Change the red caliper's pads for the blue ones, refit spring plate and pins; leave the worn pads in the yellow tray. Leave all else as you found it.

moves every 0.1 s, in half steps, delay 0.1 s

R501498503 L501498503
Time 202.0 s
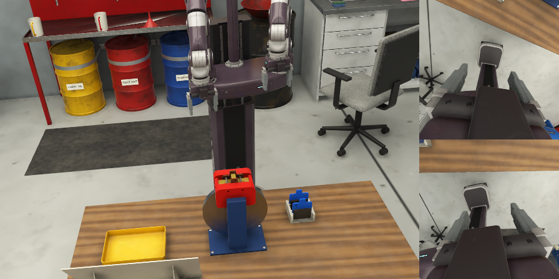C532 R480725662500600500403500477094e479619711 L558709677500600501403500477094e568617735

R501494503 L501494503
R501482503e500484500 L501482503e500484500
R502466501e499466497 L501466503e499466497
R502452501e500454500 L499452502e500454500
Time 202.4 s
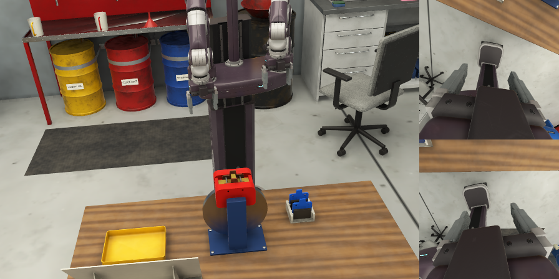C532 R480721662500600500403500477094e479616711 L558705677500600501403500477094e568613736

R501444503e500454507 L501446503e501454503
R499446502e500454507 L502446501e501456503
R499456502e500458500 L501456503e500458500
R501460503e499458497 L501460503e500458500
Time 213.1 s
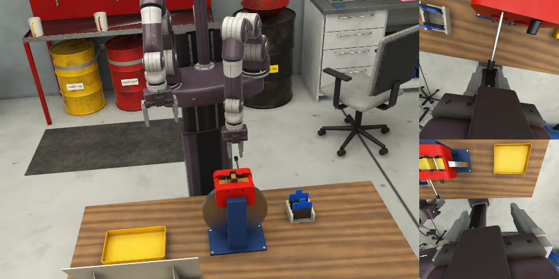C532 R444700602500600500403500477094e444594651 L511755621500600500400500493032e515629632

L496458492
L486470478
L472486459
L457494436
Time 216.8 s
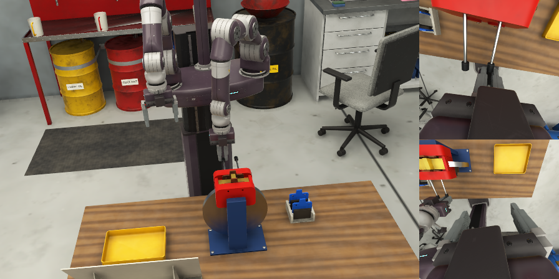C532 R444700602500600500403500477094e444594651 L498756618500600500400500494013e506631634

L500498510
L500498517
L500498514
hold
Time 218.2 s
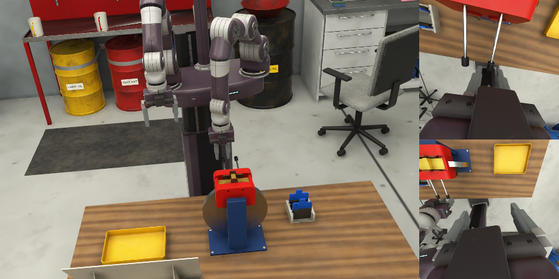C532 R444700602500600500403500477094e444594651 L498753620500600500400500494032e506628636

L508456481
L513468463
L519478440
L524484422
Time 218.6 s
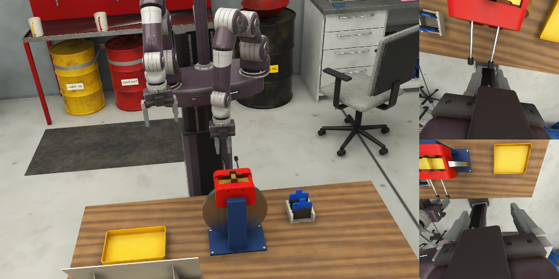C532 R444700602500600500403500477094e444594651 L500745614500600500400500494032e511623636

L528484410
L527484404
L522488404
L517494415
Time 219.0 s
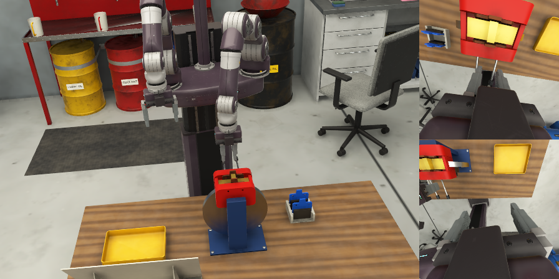C532 R444700602500600500403500477094e444594651 L506742591499600501400499494032e517628629

L509500434
L505510455
L501522477
L501532491
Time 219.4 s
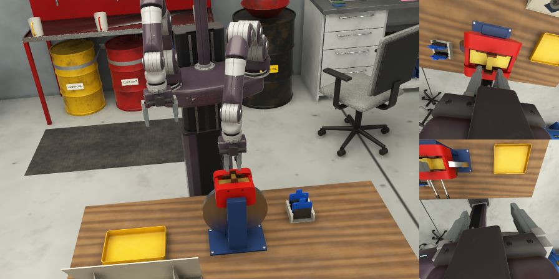C532 R444700602500600500403500477094e444594651 L507743581500600501400500494032e518634624

L501534498
L501534503498498499500
L501534503
L502524504
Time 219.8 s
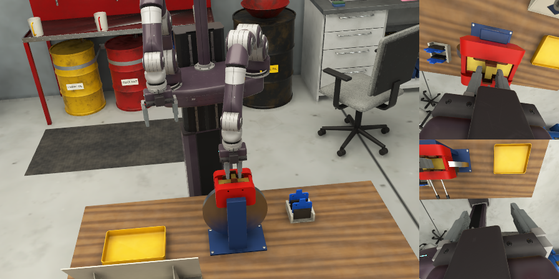C532 R444700602500600500403500477094e444594651 L507751580500600500400500493032e517640622

L502510504
hold
hold
hold
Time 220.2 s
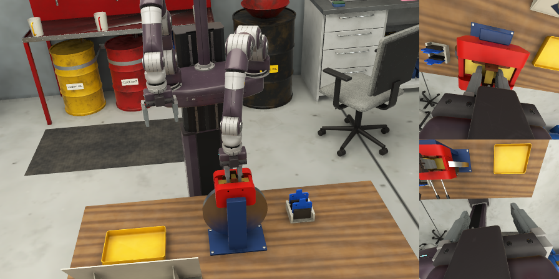C532 R444700602500600500403500477094e444594651 L507753580500600500400500493032e517641622

L502498501
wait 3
R501498503500500500460 L501498503500500500468
R501498503500500500460
R502498504500500500460
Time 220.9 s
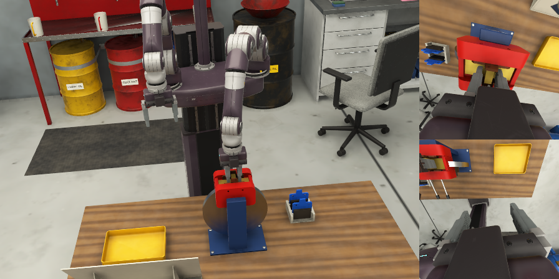C532 R444700602500600501403500477062e444594651 L507753580500600500400500493015e517641622

R502498504500500500467
hold
hold
L501492503
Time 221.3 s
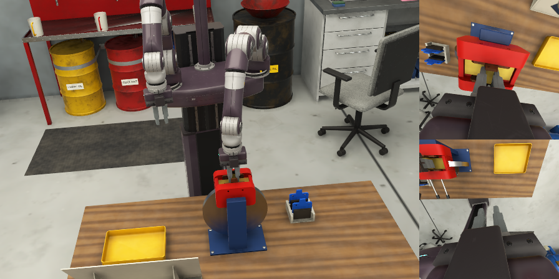C532 R444700602500600501403500477021e444594651 L507753580500600500400500493016e517641622

L501480503
L501462503
L501440503
R504506498500490500500 L504430505
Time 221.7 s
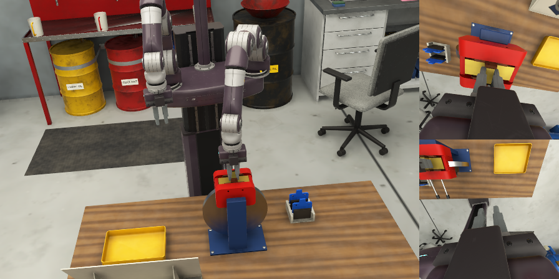C532 R444700602500600501403500477021e444594651 L507748580500600500400500493016e518636624

R508518491500470500500 L512436511500502500500
R512530482499450502500 L528454519
R514540476497436501500 L543472529
R518546474498428499500 L566484545
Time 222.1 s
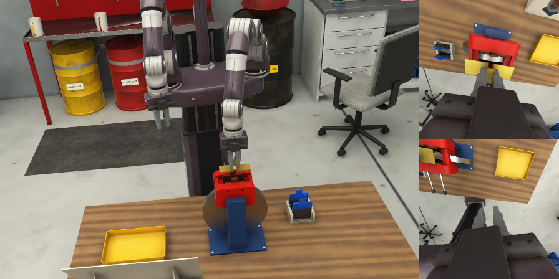C532 R446705599499600501412500453021e445597643 L511736582500600499400500494016e522626629

R518546474498424499500 L591492562
R520544475497422501500 L605498573
R520544478497424501500 L604504574
R523540477498424499500 L589514564
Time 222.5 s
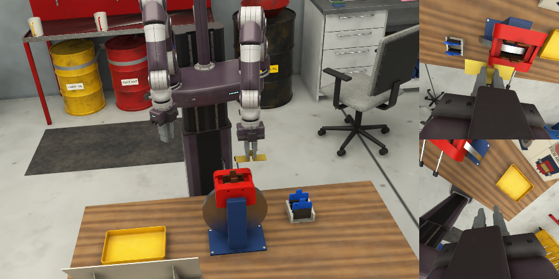C532 R450715593500600500451500413021e447603632 L529735595499600499400499494016e534619634

R526536479498424499500 L570530550
R535536481497436501500 L548552536
R552538480497454501500e516516480 L531574526e521550459
R575534483500474500500e545532470 L516596516
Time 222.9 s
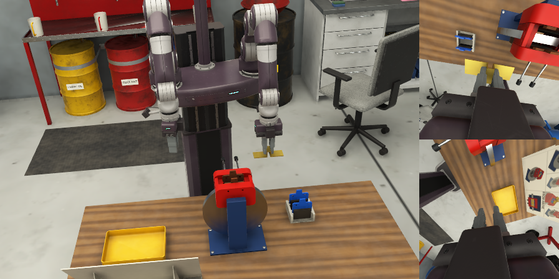C532 R456724588500600500499500400021e452609625 L543744605500600500400500494016e541624630

R599528490500488500500e559530475 L505618511
R612522497e567524483 L498630506
R618516501 L495636507
R617514503 L495634507
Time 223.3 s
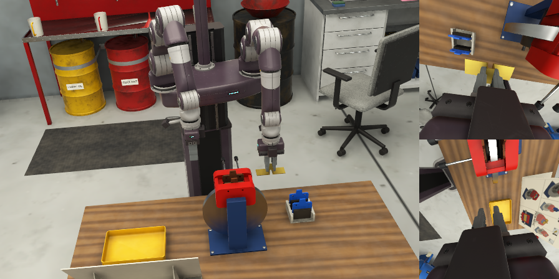C532 R477730585499600500507500400021e466615621 L544770606500600501400500494016e542648619

R617514503499502497500 L494636508
R605516502e538520497 L494634505e497636498
R585518503 L494632505
R559526502 L495614507
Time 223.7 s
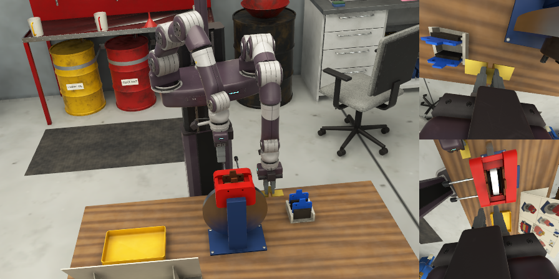C532 R500733586499600500507500400021e479622621 L543799607500600501400500494016e542677617

R533536501 L497584505
R513534502 L496554502
R502516504 L496522502
hold
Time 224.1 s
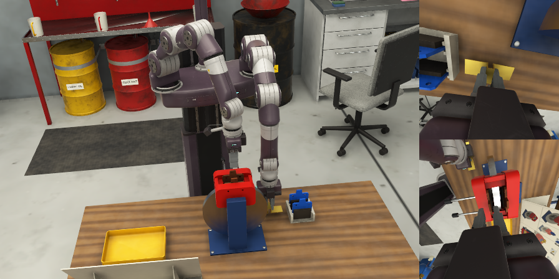C532 R507740585499600500507500400021e483627619 L543816607500600500400500494016e541690619

hold
R499498502 L499498502
hold
hold
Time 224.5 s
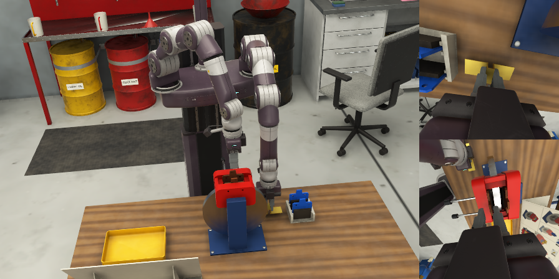C532 R507740586500600500507500400021e483627619 L542816607500600500400500494016e541690619

hold
hold
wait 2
R498498503 L497498501
R498496503
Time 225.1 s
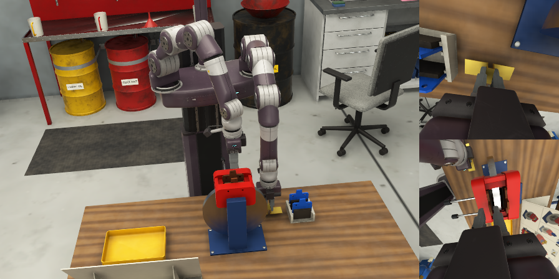C532 R507740586500600500507500400021e483627619 L542816607500600500400500494016e541690619

hold
hold
hold
R494518501 L499512502
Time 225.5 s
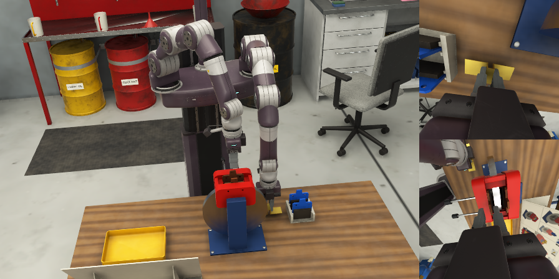C532 R507740586500600500507500400021e483627619 L542816607500600500400500494016e541690619

R490536500 L499524502500498500500
R492536502 L499524502
R496524502 L500514500
R498518503 L499506502
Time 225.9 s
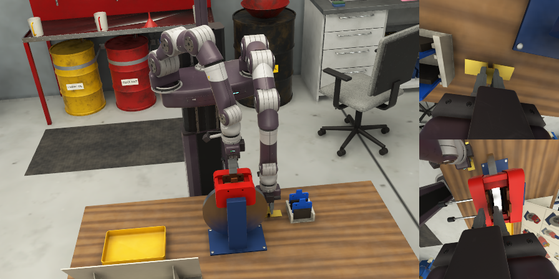C532 R506747585500600500507500400021e484632617 L542821607500600500400500493016e541695620

R499516502
hold
hold
R499498502
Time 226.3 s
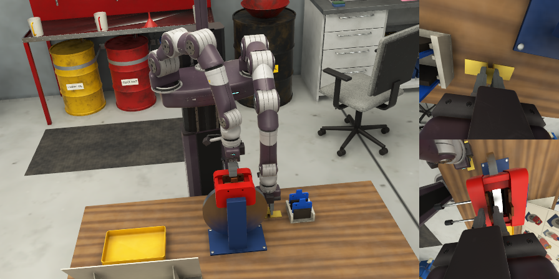C532 R506749585500600500507500400021e484633616 L542821607500600500400500493016e541695620

hold
hold
R498498503500500500479 L499498502500500500513
hold
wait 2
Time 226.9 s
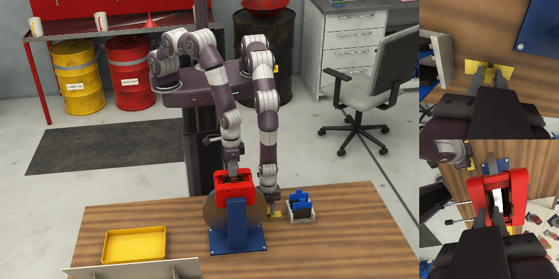C532 R505749585500600500507500400021e484633616 L542821607500600500400500493029e541695620

hold
hold
hold
hold
R501480503 L499482502
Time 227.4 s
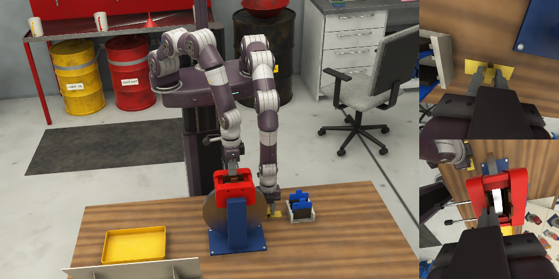C532 R506749585500600500506500400005e484633616 L542821607500600500400500493029e541695620

R501450503 L499452502
R499418502 L500422500
R499400502 L501404503
R496404499e486464517 L501400503e501402484
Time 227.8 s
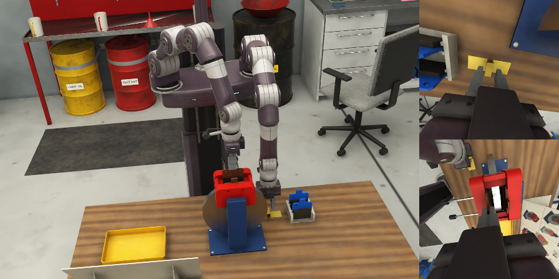C532 R506737585500600500507500400005e481623621 L542809607500600499400500493029e541680618

R491420499e476456525 L501404503
R474444499e471466517 L506422502503506499500
R454468500e468474507 L514448505503514499500
R427486501e458480501 L524468507500532500500
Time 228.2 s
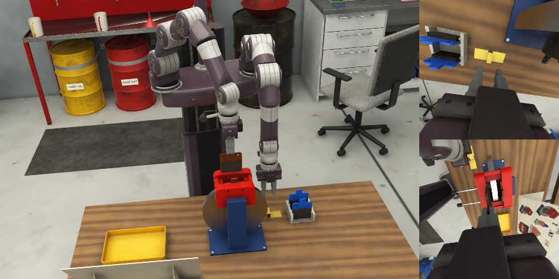C532 R502723585500600500507500400005e474615625 L543791607500600500400500496029e542664617

R400496501e449480496 L533482508500554500500
R382512502e442488489 L539488510500568500500
R376532500497500501500e443502478 L544492511501572498500
R375554494486500500500e442514472 L548496511501572498500
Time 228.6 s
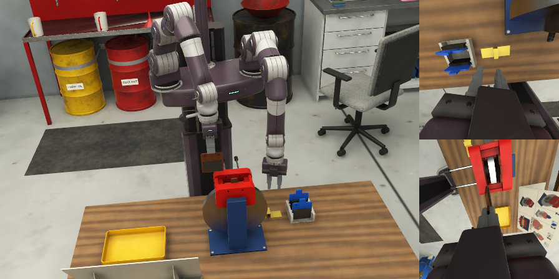C532 R480725585501600500507500400005e462613623 L551788609500600500407500536029e550661618

R383568487468500497500e442526472 L551496511501572498500
R391578486458500498500e444540464 L551496514500574500500
R395584486457502502500e443562449 L550496512498572499500
R395588486459504506500 L551496511498572499500
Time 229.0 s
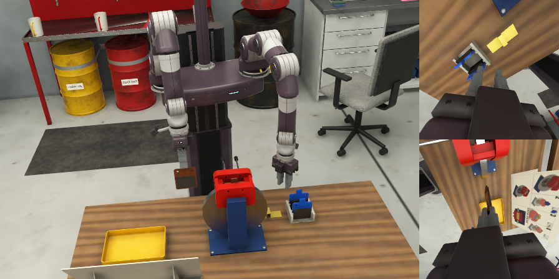C532 R457741581504597476506476403005e450621614 L562787612499600500440500580029e560661620

R391590486460506512500 L551496511501570498500
R397592487460506512500 L541498511501562498500
R397594487460508512500 L532498510498548499500
R399592489461506507500 L522498508498530499500
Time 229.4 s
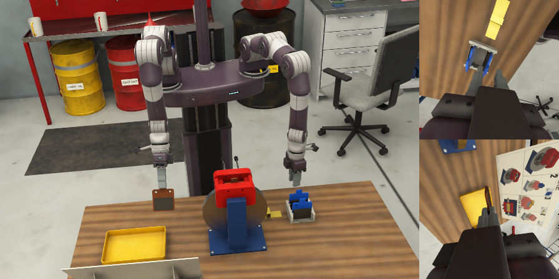C532 R435761577497586449505449414005e434647604 L572787614500600500485500599029e568660622

R402590491460502502500 L509498504
R405588490457498495500 L501498503501502498500
R408590490458494491500
R411588492459492489500 L499498502500500500500
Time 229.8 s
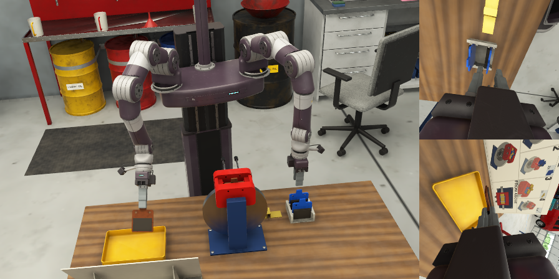C532 R414781573498567426504426433005e408679611 L574787614500600500494500600029e569660622

R412582493462492491500
R426568498469496496500
R444550500476500500500
R469528503484502501500
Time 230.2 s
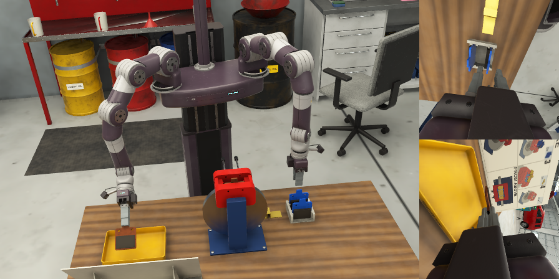C532 R396798570506547412502412453005e396705626 L573787614500600500494500600029e569660622

R488510504
hold
R502496501498500499500
hold
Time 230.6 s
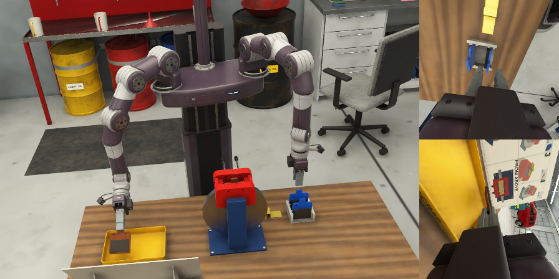C532 R393801570505543410503410457005e396709628 L573787614500600500494500600029e569660622

hold
R501496503497500501500
hold
R502496501 L502500504
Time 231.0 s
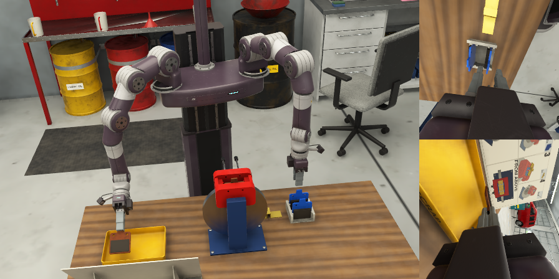C532 R393801570505543410502410457005e396709629 L573787614500600500494500600029e569660622

L504500505
hold
hold
hold
R501514498 L508516503
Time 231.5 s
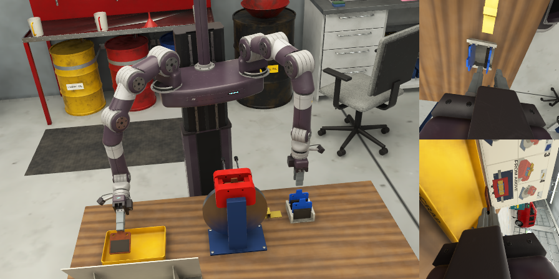C532 R394801570505543410502410457005e396709629 L574787614500600500494500600029e570661622

R501530496 L514532505
R503536495 L512538504
R502534497 L509534501
R502528501 L506528502
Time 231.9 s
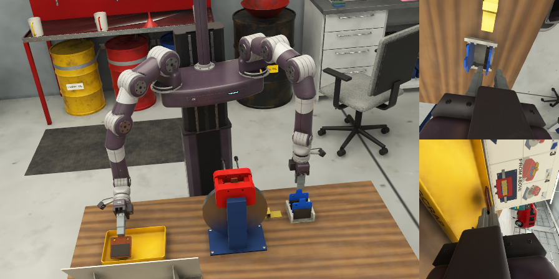C532 R394808569505543410502410458005e400717631 L576793615500600500494500600029e572668622

R501520503 L503522502
R501510503 L502518501
R501500503497500501500 L499518502
R501496503
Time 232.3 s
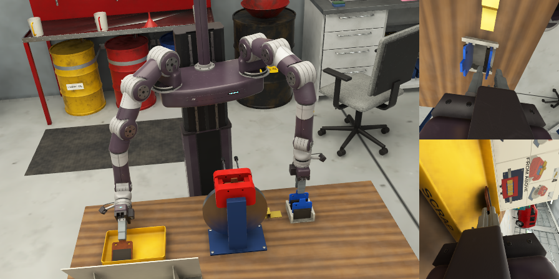C532 R394812568505543410502410458005e402721632 L576799615500600500494500600029e572673622

L502502501
hold
hold
hold
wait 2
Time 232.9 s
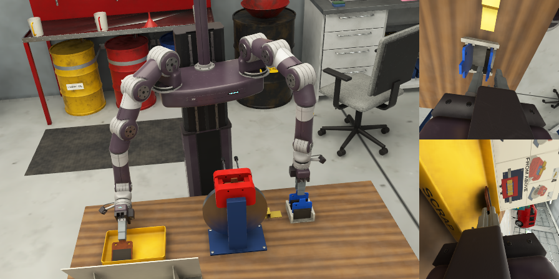C532 R394812568505542409503409458005e402721632 L576799614500600500494500600029e572673622

R502496501
hold
R502496501
hold
hold
R502498501500500500524 L501500503500498500471
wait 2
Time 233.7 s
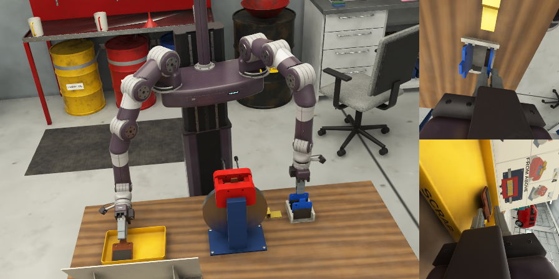C532 R394812568505542410503409458029e402721632 L576800614500600500493500600005e572673622

L501498503
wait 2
L502498501
R501496503 L502498501498500499500
L503498502
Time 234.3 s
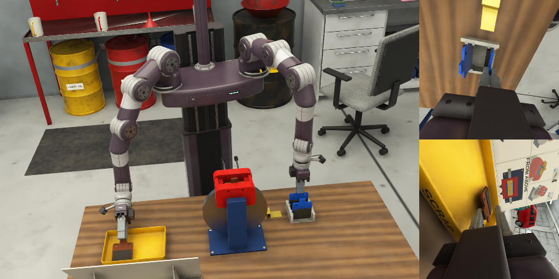C532 R394812568505542410503409458029e402721632 L576800614500600501493499600005e572673622

hold
L504498501
hold
hold
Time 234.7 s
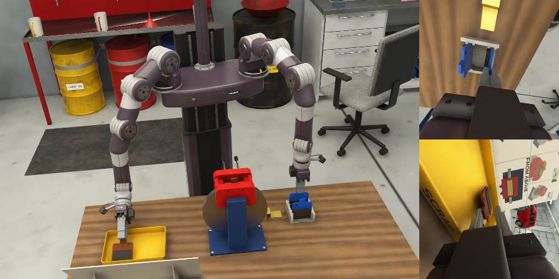C532 R394812568505542410502409458029e402721632 L576800615500600500493500600005e572673623

L504494501
L504468501
R501496506 L504436501499500497500
R499488519 L501412498
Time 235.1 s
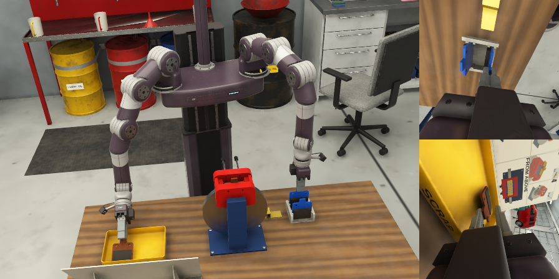C532 R394812569505542410503409458029e402721632 L577793615500600500493500600005e572667623

R499482533 L493402495
R497474539 L479392488
R497464539 L468386480
R499450526e466448496 L458384476e448396520
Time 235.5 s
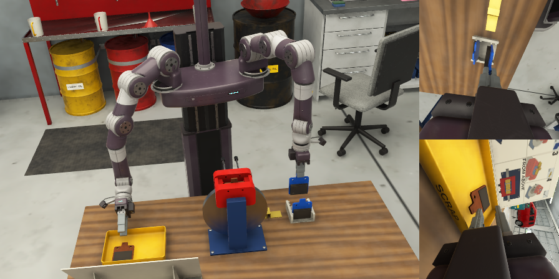C532 R393807576505542410503409458029e397715634 L573771611502600499493501600005e567645622

R505436513503500499500 L453380470
R523424506514500500500 L441360469
R539408500527502504500 L433342459
R555408501539508507500 L435370465e435410552
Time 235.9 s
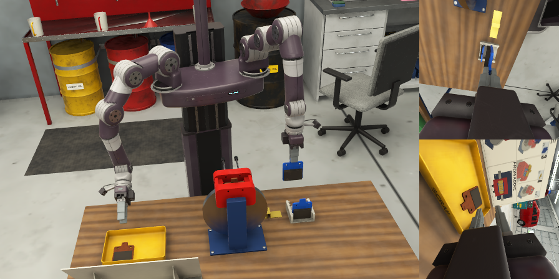C532 R398791578503552415503414448029e393693625 L562745605501600500493500600005e555623629

R563410504546514515500 L436394466
R570408504549514517500 L424408462
R570406504550510515500 L412426462
R576404506553502507500 L395448462
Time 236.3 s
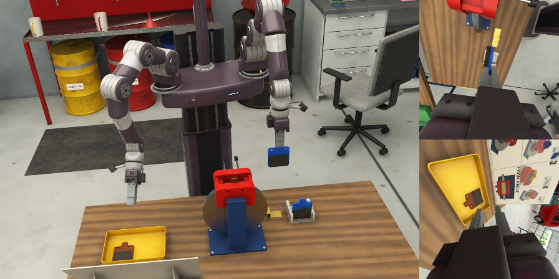C532 R411772579489577438505438422029e414659608 L546727596501600501493500600005e541613637

R579400508553496497500 L381466464
R585392507553494490500 L372480468
R586392508553494486500 L373490469
R585398510552494485500 L393496472
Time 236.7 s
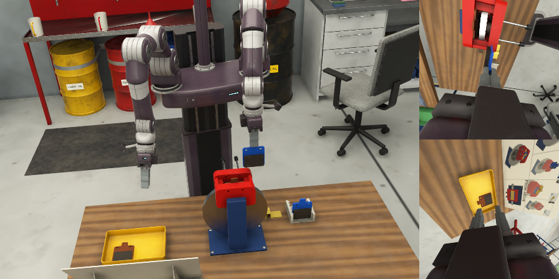C532 R428750581494595470506471405029e434628611 L521722589501600501493499600005e527614636

R579402508548496487500 L414498477
R563422507539498493500 L447504485498498503500
R544444506527500497500 L473510494
R525470505516500499500 L491514499
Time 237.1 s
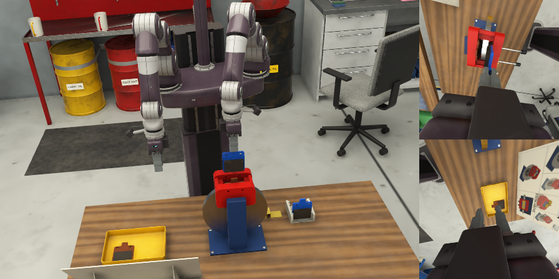C532 R441734582499600497506497400029e442616617 L508724585500600500493500600005e520618633

R511486502 L497512501
L499506502
hold
hold
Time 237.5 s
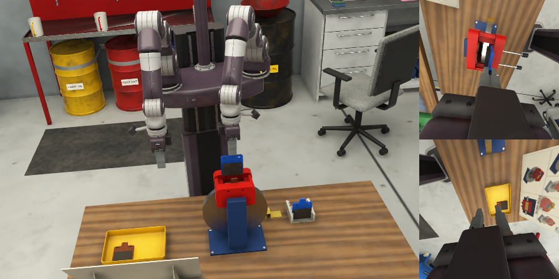C532 R442732582500600500506500400029e443615617 L507726585500600500493500600005e520620632

L502496504
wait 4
R502500504
hold
hold
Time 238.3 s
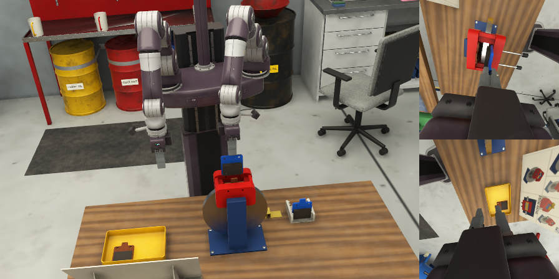C532 R442732583500600500506500400029e443615617 L507726585500600500493500600005e520620632

hold
L502512504501502498500
L503528507
L503530509
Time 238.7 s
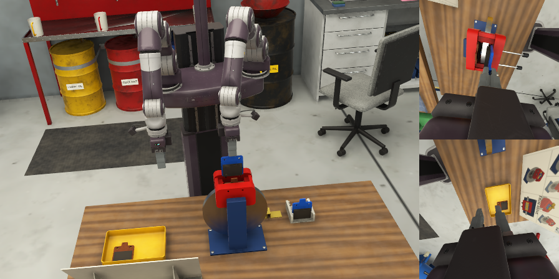C532 R442732583500600500506500400029e443615617 L507730585501600501493499600005e519622631

L502522511
L500520510
L503520507
L502522504
